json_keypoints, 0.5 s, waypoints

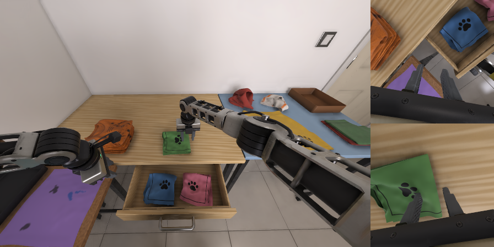R 558 -13 835, 0 0 -100, 8 -100 0, 43. L 338 259 923, 27 0 -96, -82 -52 -23, 36. Base. Head 0 42. Camera 124 0 1329, 74 0 -67, 0 -100 0
{"right": {"points": [557.7, -14.0, 954.6, 554.9, 17.9, 834.7, 560.1, -44.9, 834.5]}, "left": {"points": [306.2, 258.5, 1038.6, 314.8, 244.3, 916.4, 361.2, 273.7, 929.3]}, "base": [0.0, 0.0, 0.000], "head": [-0.001, 0.732]}

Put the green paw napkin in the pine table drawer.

{"right": {"points": [557.4, -14.4, 934.8, 554.4, 17.9, 815.0, 559.7, -44.9, 814.5]}, "left": {"points": [306.1, 258.4, 1038.9, 314.7, 244.1, 916.7, 361.1, 273.5, 929.6]}, "base": [-0.1, 0.0, 0.000], "head": [-0.003, 0.732]}
